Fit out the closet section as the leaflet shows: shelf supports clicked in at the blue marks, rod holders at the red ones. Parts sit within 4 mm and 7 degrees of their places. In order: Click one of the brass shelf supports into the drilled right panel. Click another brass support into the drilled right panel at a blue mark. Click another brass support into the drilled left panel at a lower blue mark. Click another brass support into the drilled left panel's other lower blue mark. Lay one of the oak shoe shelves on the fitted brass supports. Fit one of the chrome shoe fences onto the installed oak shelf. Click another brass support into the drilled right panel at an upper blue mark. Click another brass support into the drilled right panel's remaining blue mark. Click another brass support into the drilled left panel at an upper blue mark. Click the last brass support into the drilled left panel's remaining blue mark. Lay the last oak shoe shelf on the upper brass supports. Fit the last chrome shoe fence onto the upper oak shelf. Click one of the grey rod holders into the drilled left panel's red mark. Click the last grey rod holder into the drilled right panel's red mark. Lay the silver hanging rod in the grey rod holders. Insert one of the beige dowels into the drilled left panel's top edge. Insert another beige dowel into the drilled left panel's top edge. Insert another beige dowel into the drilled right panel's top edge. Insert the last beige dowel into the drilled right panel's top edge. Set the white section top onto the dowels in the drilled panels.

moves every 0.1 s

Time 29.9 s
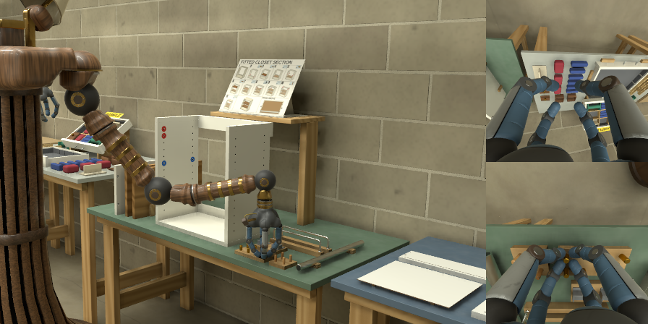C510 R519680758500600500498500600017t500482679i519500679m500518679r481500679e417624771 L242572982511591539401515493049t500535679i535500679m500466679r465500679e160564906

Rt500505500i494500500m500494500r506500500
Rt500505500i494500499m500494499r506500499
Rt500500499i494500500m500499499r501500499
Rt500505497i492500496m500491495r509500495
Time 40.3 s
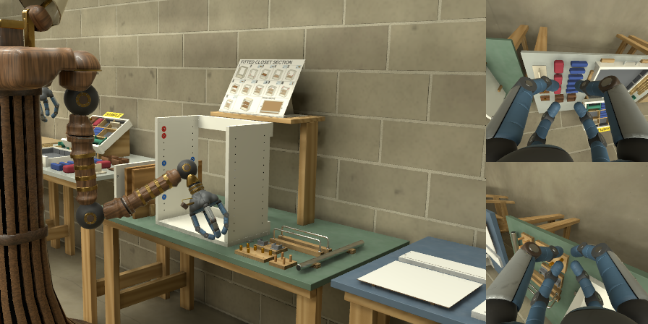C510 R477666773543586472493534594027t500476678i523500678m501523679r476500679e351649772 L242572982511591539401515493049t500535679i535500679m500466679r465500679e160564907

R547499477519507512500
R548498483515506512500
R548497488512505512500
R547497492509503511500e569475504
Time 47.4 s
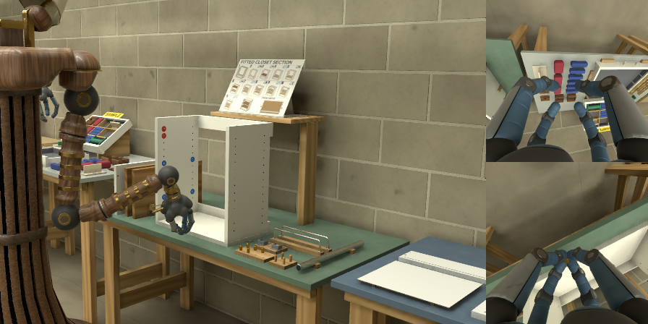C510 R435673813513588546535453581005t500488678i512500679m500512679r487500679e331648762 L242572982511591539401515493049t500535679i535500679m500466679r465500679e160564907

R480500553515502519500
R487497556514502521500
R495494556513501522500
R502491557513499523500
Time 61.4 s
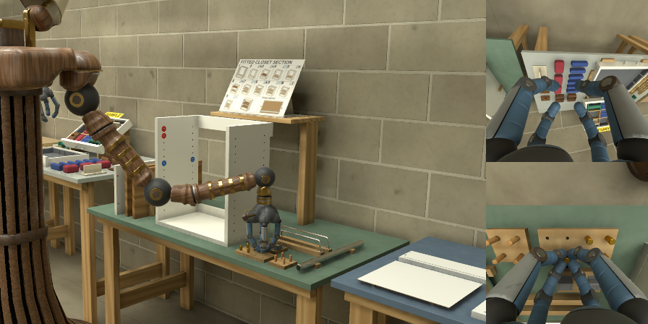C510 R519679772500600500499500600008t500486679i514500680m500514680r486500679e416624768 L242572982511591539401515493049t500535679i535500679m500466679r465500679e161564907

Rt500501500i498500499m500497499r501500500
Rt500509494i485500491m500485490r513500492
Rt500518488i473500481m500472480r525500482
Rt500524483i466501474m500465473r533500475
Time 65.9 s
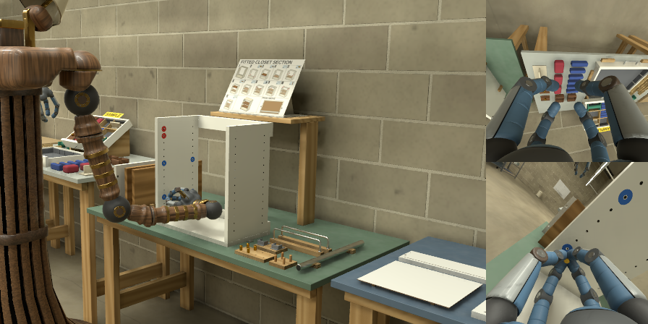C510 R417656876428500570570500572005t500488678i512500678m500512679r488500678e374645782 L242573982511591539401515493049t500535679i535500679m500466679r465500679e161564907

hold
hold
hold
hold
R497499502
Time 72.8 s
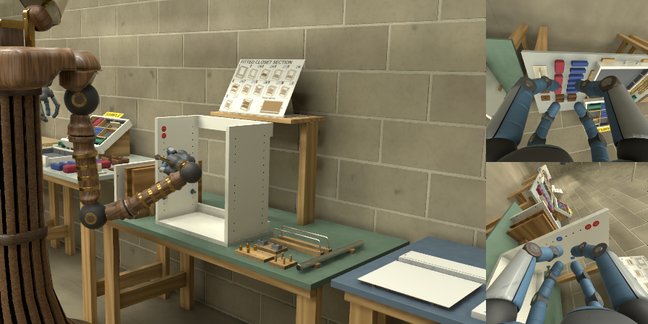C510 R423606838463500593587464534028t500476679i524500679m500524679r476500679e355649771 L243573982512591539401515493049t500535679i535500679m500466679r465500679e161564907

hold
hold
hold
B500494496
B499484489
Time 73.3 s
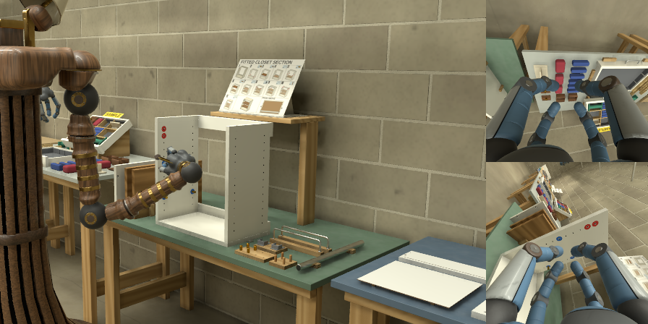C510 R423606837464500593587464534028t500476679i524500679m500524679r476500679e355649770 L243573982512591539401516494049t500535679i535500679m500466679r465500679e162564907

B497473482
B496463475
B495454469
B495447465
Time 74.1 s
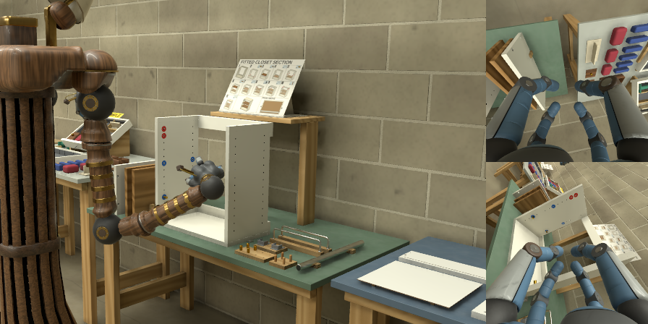C510 R462606771485500599592464514028t500476679i524500679m500524679r476500679e379649725 L318572952520591536402515515049t500535679i535500679m500466679r465500679e217564898

B493439458
B493444461
B494450466
B496457471
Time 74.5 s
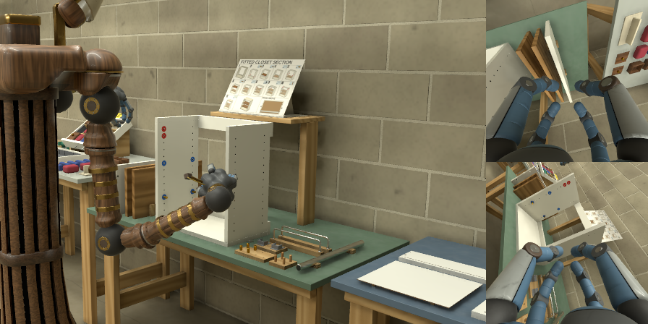C510 R476606733496500600593464503028t500476679i524500679m500524679r476500679e388649696 L353572929524591533405515526049t500535679i535500679m500466679r465500679e248564887

B497467477
B498477484
B499488492
hold
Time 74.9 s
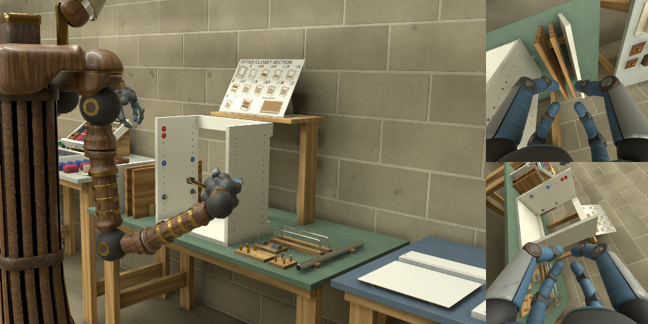C510 R480606719500500600593464500028t500476679i524500679m500524679r476500679e391649683 L365572920525591533406515530049t500535679i535500679m500466679r465500679e261564881

hold
hold
hold
hold
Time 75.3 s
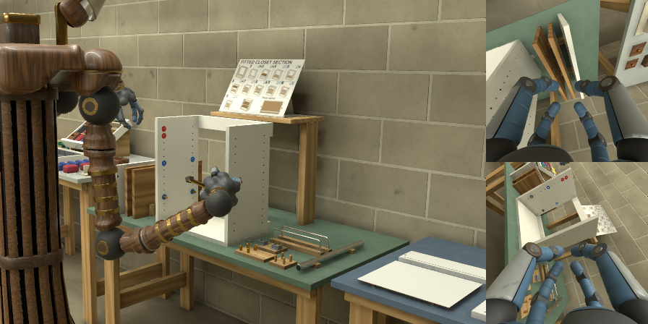C510 R479606721500500600593464500028t500476679i524500679m500524679r476500679e391649684 L365573921525591532406515530049t500535679i535500679m500466679r465500679e261564882

L510506501498498501500
L520517508495496503500e514488513
L530527514492495504500e523480519
L537532517491493505500e532477523
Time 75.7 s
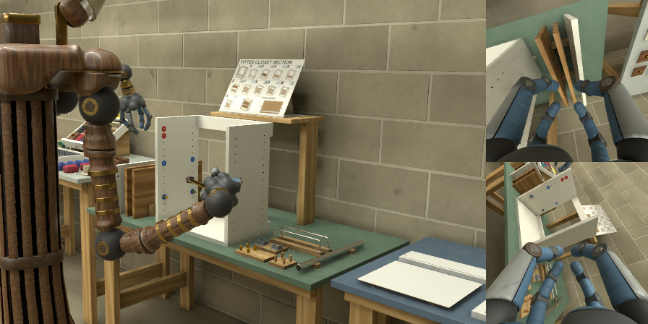C510 R479606720500500600593464500028t500476679i524500679m500524679r476500679e391649683 L375582926519595525403513522049t500535679i535500679m500466679r465500679e268560887

L542536518490492505500e540480524
L543537518490492506500e549490523
L544537518490492506500e557501521
L544537518491492505500e559506517
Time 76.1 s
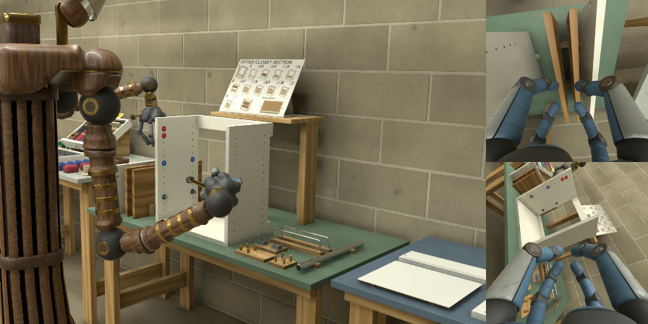C510 R479606721500500600593464500028t500476679i524500679m500524679r476500679e391649684 L394600934507599510401506508049t500535679i535500679m500466679r465500679e289555897

L541536517492492505500e556507512
L537533515493492504500
L524528509496495503500
L510522503499498501500
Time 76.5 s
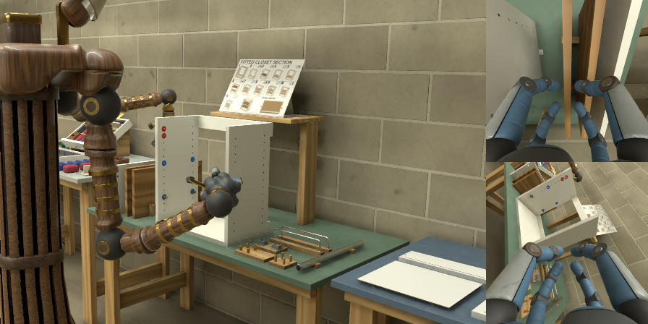C510 R479606721500500600593464500028t500476679i524500679m500524679r476500679e391649684 L407613940500600500400500499049t500535679i535500679m500466679r465500679e311558900

L502511500
L500503499
hold
hold
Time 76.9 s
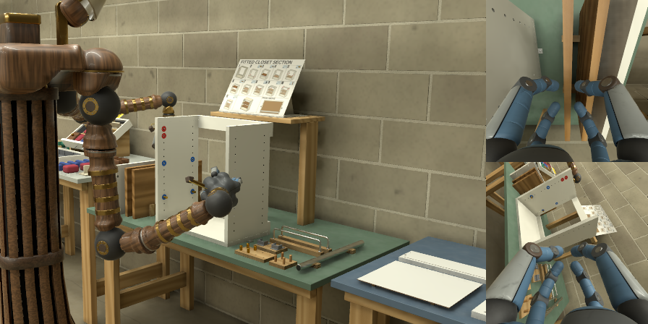C510 R479606720500500600593464500028t500476679i524500679m500524679r476500679e391649684 L408616940500600500400500499049t500535679i535500679m500466679r465500679e312560900

hold
L500499498
L500499498
hold
L500498498
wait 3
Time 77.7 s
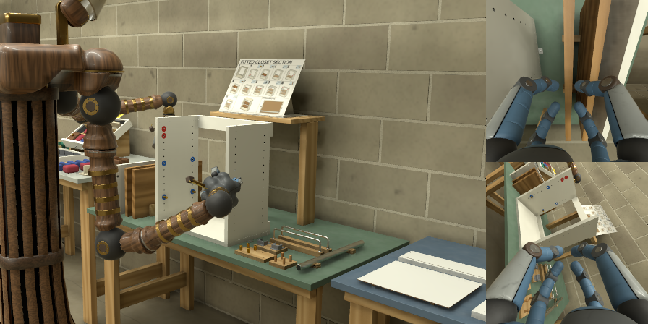C510 R479606720500500600593464500028t500476679i524500679m500524679r476500679e391649684 L408616940500600500400500499049t500535679i535500679m500466679r465500679e312560900

L499509499
L498520500
L498526500e501511498
L498527499500500500500e501510498
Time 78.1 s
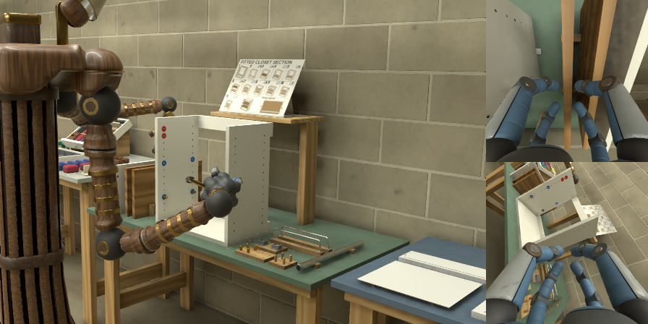C510 R479606720500500600593464500028t500476679i524500679m500524679r476500679e391649684 L408622940500600500400500499049t500535679i535500679m500466679r465500679e312564899

L499524498
L499519499
L499510499
hold
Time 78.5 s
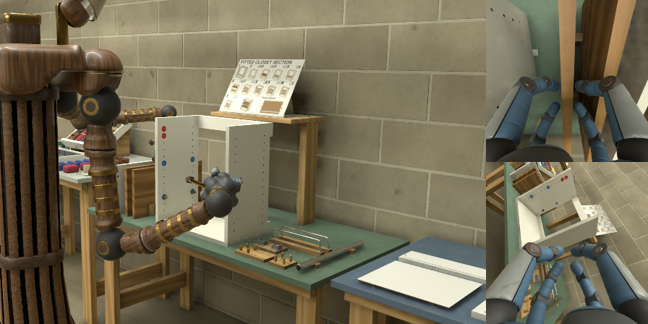C510 R479606720500500600593464500028t500476679i524500679m500524679r476500679e391649684 L407633940500600500400500499049t500535679i535500679m500466679r465500679e312568898

hold
hold
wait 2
L499498500
hold
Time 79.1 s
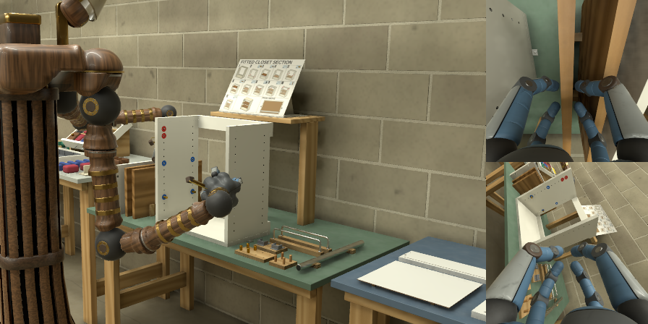C510 R479606720500500600593464500028t500476679i524500679m500524679r476500679e391649684 L407633940500600500400500499049t500535679i535500679m500466679r465500679e312568898

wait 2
Lt500495500i495500500m500504500r505500500
hold
Lt500495500i495500500m500505500r505500500
Lt500495500i495500500m500505500r505501500
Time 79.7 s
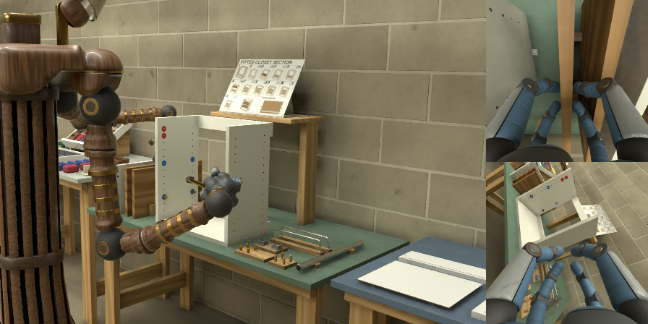C510 R479606720500500600593464500028t500476679i524500679m500524679r476500679e391649684 L407633940500600500400500499040t500530679i530500679m500470679r470499679e312568898

Lt500495500i495500500m500505500r505501500
Lt500495500i494500500m500505500r505500500
Lt500495500i494500500m500505500r506500500
Lt500501500i499500499m500500499r506500500
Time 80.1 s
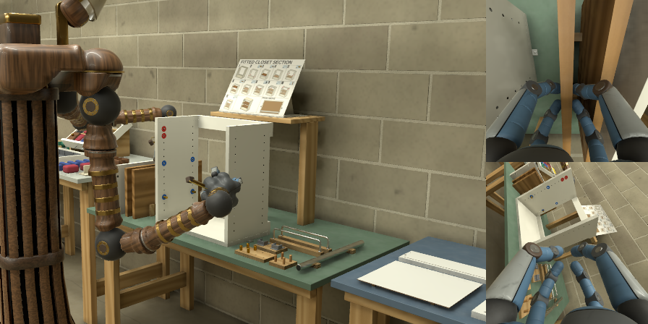C510 R479606720500500600593464500028t500476679i524500679m500524679r476500679e391649684 L407633940500600500400500499031t500524679i526499680m500474679r475500679e312568898

Lt500496498i492501496m500507497r507500497
Lt500486492i478501487m499521488r519499488
Lt500477487i466501479m499533480r530499479
Lt500476485i465503477m497533478r532497478
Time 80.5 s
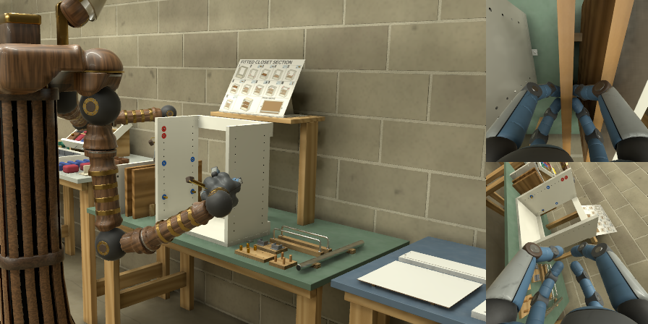C510 R479606721500500600593464500028t500476679i524500679m500524679r476500679e391649684 L407633940500600500400500499022t500522678i520495676m505480676r482504676e312568898

Li470508480m493529481r527493482
Lt500477485i472511481m491527482r523490484
Li472512481r523489485
Li472513481m490527482
Li472514481r523488485
Lm494510496
Lm494511495
hold
Lt500478486
hold
Lm494512495
Li471514480
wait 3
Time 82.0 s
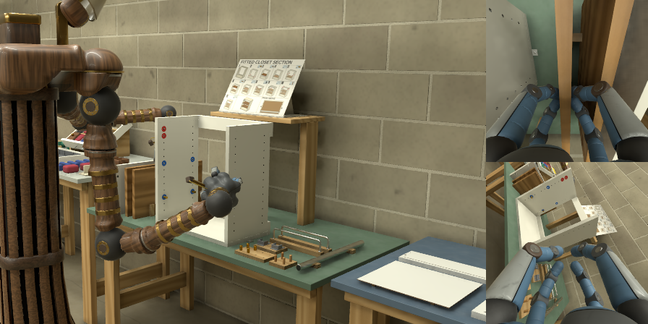C510 R479606720500500600593464500028t500476679i524500679m500524679r476500679e391649684 L407633940500600500400500499019t500519676i519493676m507480677r486505674e311568898

R507492504496501496500t500495500i505500500m500505500r495500500 L500488499
R515482510491503492500t500489500i511500500m500511500r489500500 L500479499
R521474515487504488500t500485499i515500500m500515500r485500500 L500471499
R526468518483505485500 L500463498
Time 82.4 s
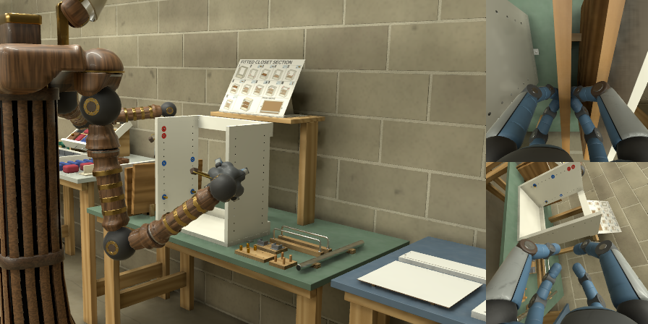C510 R486599725504512599589454502048t500466679i533500679m500533678r467500678e400648682 L407628941500600500400500499019t500518676i519492676m507479678r486504675e311566899

R528465522481507483500t500495500 L500462498e504480505
R529465524481508483500 L499463497e502482504
R528466526482508482500 L493460495499499499500e497484503
R526468528482508482500 L488455492498499498500e489481502
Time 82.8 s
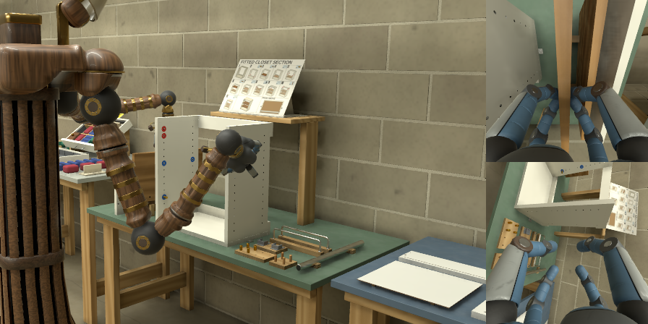C510 R498587735518535592577437509059t500461679i539500679m500539678r460500679e423642680 L407615940501600500400501499019t500518676i519492677m507479678r486504674e310559900

R524470530482509482500 L478456486497498496500e475473501
R522472532483510481500 L471459481497498494500e463478497
R518477535484510480500 L466462478496498493500e460488493
R515481538485511480500 L465464477495497493500e456482490
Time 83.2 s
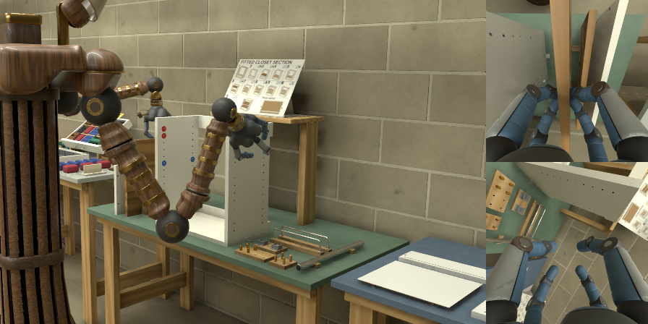C510 R511574751544551574556420522059t500461679i540500679m500540678r460500679e441633686 L395597933509600496401509495019t500517676i519491677m507478678r486504674e293551898

R510481538485512479500 L465466477494497493500e457483488
R504480536486512479500 L464466477494498493500e461494486
R499478533487511479500 L464467477494498493500e463502484
R495476530487511478500 L464468476494497492500e463503482
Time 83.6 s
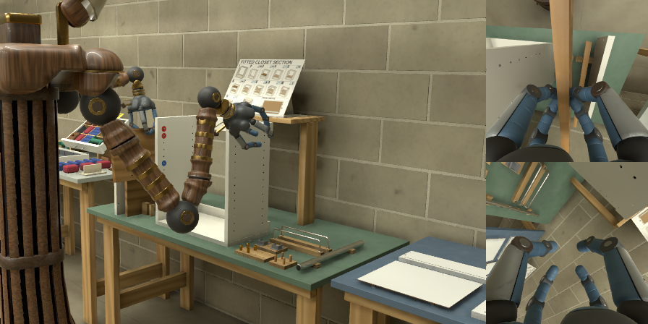C510 R515566765568549555537413532059t500461679i540500679m500540678r460500679e448628696 L381585924518598491402517491019t500517675i519491677m507478678r486504674e274547892

R491473526487511477500 L465467477495497492500e463505480
R488471524488511477500 L465464478495498491500e469505481
R485471522488511478500 L467461479494498491500e471503481
R483472521488511478500 L470459481494498491500e474502482
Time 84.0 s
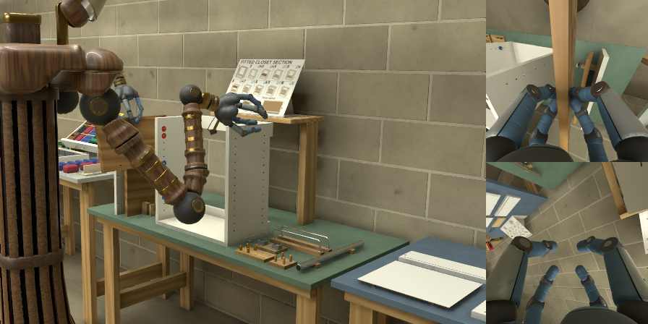C510 R511552778591529531511413548059t500461679i540500679m500540678r460500679e453623706 L365570914532594485406530484019t500517675i520491677m508478679r486504674e258549882

R481475521488510477500 L474456484494498491500e479498485
R479479522488510477500 L478453486494498491500
R478483523489510477500e504493511 L482450490495499490500e494501495
R476486524489509476500e504494508 L486449494495499490500e499499499
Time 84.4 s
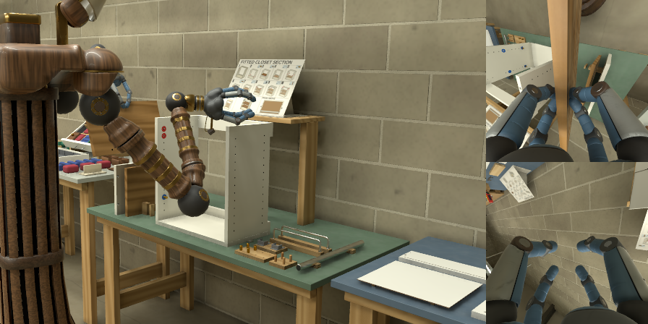C510 R502540788599499514491423564059t500461679i540500679m500540678r460500679e455619713 L355551908544588481411540480019t500516675i520491678m508478679r487504674e251547877

R475490524489509476500e503495506 L492448497495500490500e502490502
R474492525489508477500e503495506 L498446500496500491500e505483505
R473495525489508477500e504494506 L503446504497500491500e509480508
R472498525489508476500e506493505 L507448506497500491500e512480510
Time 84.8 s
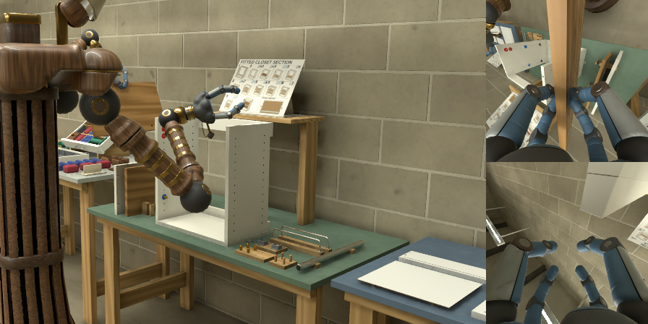C510 R491535799594466504476442578059t500461679i540500679m500540678r460500679e457616715 L354529909553581477416549477019t500516675i521491678m508477679r487504674e252539879

R471502526489508476500e506492505 L511449506497501492500e516480512
R471505527490508476500e507491506 L515450505497502492500e519479513
R470508527490507476500e508490507 L520453501496502492500e522480514
R469510528490506476500e509488508 L525457495494503493500e525483515
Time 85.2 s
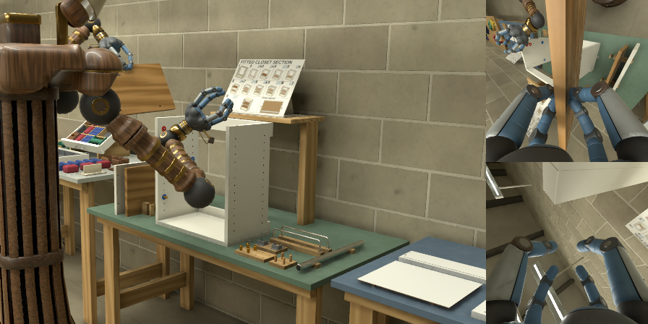C510 R477536812576435502469467589059t500461679i540500679m500540678r460500679e460612718 L361508912560575472420555477019t500516675i521491678m509477679r487504674e260528884

R469511528490506475500 L532464488493505494500e528488515
R469512529491506475500 L537473482493506494500e530494516
R469513529491506475500 L540484476492507496500e531501516
R468514529490506475500 L539494473491507497500e528506514
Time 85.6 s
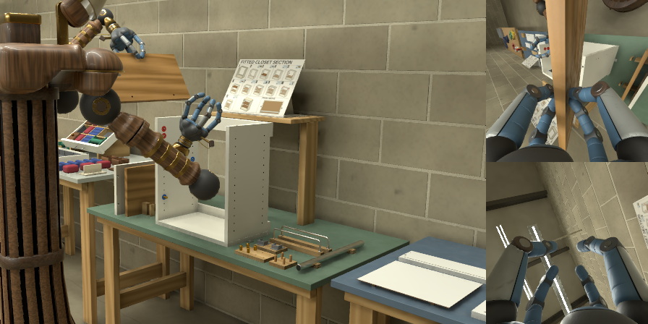C510 R461541826546412508471493595059t500461679i540500679m500540678r460500679e464606722 L377497904560569459420556478019t500516675i521491678m509477679r487504674e274522891

R468515530490506475500 L534500473492507498500e525510512
R467514530491505475500 L528503475493506498500e523512511
R467514530491505475500 L520503481494504498500e517512508
R468515530491505475500 L512502487495503498500e512510506
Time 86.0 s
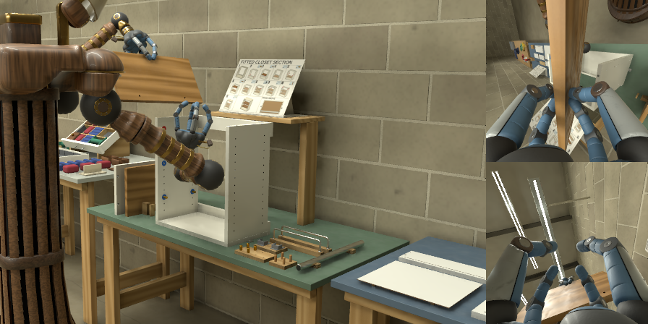C510 R445548841511402519481516597059t500461679i540500679m500540678r460500679e467598729 L391500894556565449418554481019t500516674i521491678m509477679r487504674e283524895

R467515530491505475500 L505499492e508507504
R467515530491504475500 L501497496e504506502
R469515529491504476500 Le502505501
R472513526492504477500
